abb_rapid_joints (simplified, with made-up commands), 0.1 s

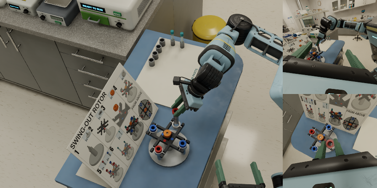R joints 126 44 -85 108 -108 80 58, 584 -181 1111, 58 8 -81, 13 -99 0, 26. L joints 70 38 -13 120 115 -65 135, 425 116 1226, 6 -100 -7, -93 -3 -37, 110. Torso joints 429. Base. Camera 616 591 2296, 7 -59 -81, -99 4 -11
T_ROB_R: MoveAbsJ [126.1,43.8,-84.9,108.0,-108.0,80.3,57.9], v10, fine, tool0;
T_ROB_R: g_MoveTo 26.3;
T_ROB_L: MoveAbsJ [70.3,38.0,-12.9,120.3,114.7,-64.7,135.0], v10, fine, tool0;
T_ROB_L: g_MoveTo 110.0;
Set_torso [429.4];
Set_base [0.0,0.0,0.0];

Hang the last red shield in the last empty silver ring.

T_ROB_R: MoveAbsJ [125.6,43.8,-84.9,107.6,-107.8,80.0,57.0], v20, fine, tool0;
T_ROB_R: g_MoveTo 20.4;
Set_base [0.0,0.2,0.0];
